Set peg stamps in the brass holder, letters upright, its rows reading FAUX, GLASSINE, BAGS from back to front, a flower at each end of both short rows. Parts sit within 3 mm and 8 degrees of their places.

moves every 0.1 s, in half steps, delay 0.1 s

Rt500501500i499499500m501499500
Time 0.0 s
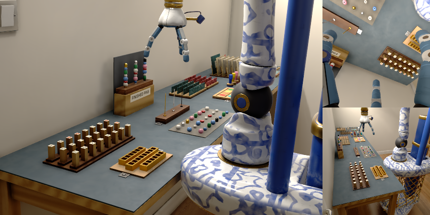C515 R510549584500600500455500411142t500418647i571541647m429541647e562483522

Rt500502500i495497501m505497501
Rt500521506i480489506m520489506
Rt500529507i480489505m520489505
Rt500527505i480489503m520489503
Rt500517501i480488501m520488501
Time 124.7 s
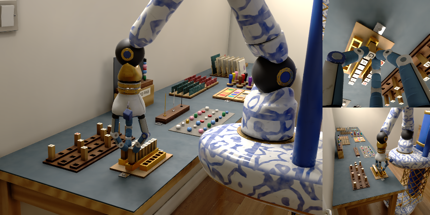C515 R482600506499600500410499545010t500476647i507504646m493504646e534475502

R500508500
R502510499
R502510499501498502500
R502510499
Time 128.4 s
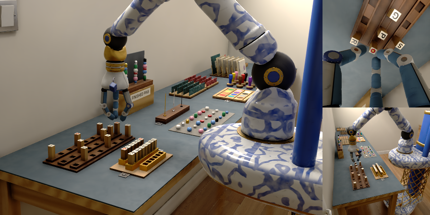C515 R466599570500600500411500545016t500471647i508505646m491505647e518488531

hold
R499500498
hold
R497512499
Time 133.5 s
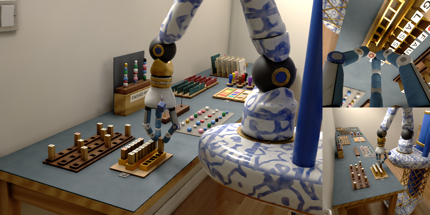C515 R502600526498600501411498545010t500476647i507504646m493504646e545469513

R500506500
R500508500
R500510500
R500510500
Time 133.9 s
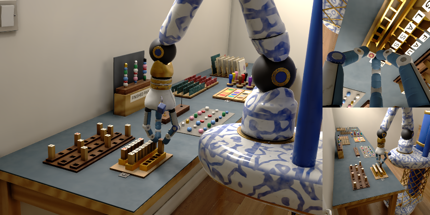C515 R502601527498600501410498545010t500476647i507504646m493504646e543469513

R502510499501500502500
R502510499502500504500
R502506499
R500502500
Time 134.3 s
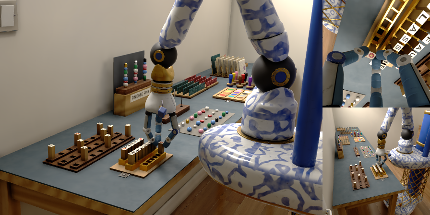C515 R502604526497600502411497545010t500476647i507504646m493504646e542470513

hold
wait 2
Rt500499500i502501501m499501501
hold
Rt500499500
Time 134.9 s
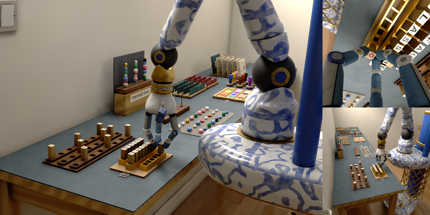C515 R502604526497600502411497545012t500475647i508504646m492505647e542470513

Rt500499500m499500500
hold
Rt500499500
Rt500499500
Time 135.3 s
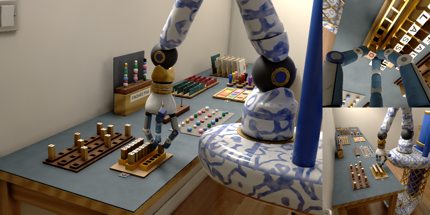C515 R502604526497600502411497545014t500474647i508505646m491505647e542470513

Rt500499500
Rt500498500
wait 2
Rt500499500
R500496500
R499480503
R493464508500502500500
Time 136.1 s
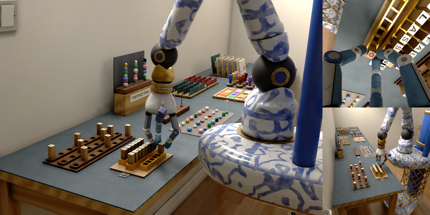C515 R502602527497600501411497545016t500472647i508505646m491505647e544469513

R470466526500512500500
R444478545498524501500
R432490556497544499500
R431498559497562499500
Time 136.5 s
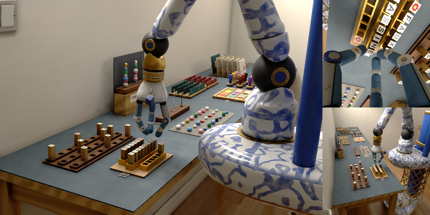C515 R492597535498600501421498561016t500471647i508505646m491505647e540471514

R430500557498570501500e438532497
R428500558500572500500
R430500557500572500500
R431500559498572501500
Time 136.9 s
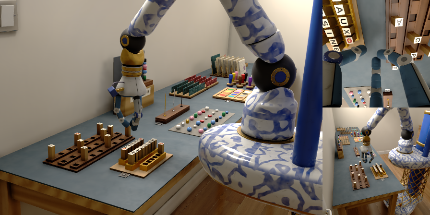C515 R477597548499600501464499593016t500471647i508505646m491505647e526479514

R431500559498572501500
R433500558500572500500
R434504555500570500500
R442508549500564500500
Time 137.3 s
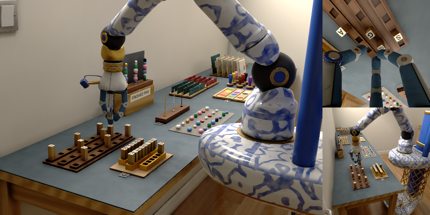C515 R462597561500600500519500598016t500471647i508505646m491505647e513490517

R458512537500550500500
R473512522500532500500
R487506511501514502500
R497502504501504502500
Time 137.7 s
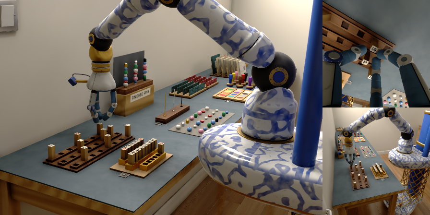C515 R455599567501600500544500590016t500471647i508505646m491505647e508497519

hold
hold
R501510502
R503520505
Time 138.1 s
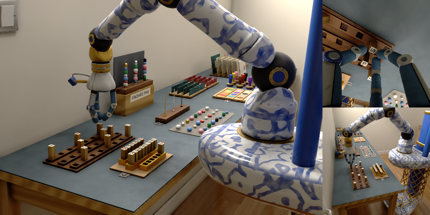C515 R455600567500600500545500590016t500471647i508505646m491505647e507498519

R503522505
R501520502
hold
hold
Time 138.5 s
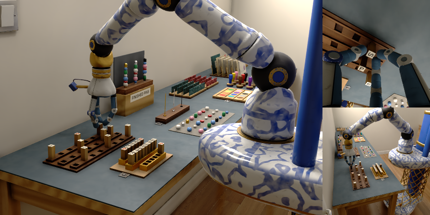C515 R455604568500600500544500590016t500471647i508505646m491505647e506500520

hold
R500500500
Rt500502500i498499499m502499499
hold
Rt500502500m502499499
Rt500502500i498499499m502499499
Rt500502500m502499499
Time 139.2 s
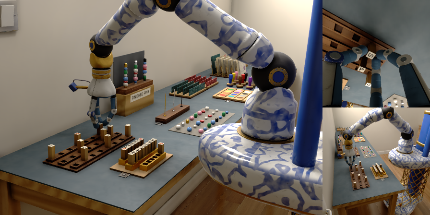C515 R455604568500600500544500590013t500474647i507504646m493504646e506500520

Rt500502500i498499499m502499499
Rt500503500i498499499
Rt500503499m502499499
Rt500503499
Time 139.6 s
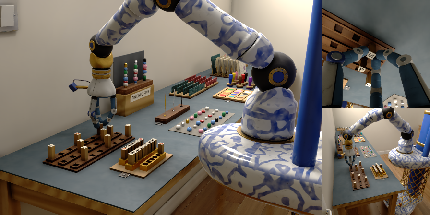C515 R455604568500600500544500590011t500476647i507504646m493504646e506499520

hold
hold
R500476500
R502450499500496500500
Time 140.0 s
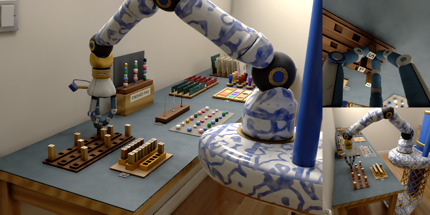C515 R455602568500600500544500590010t500476647i507504646m493504646e507498520

R511428490500482500500
R522420476500466500500
R544446454500448500500
R561478434500436500500
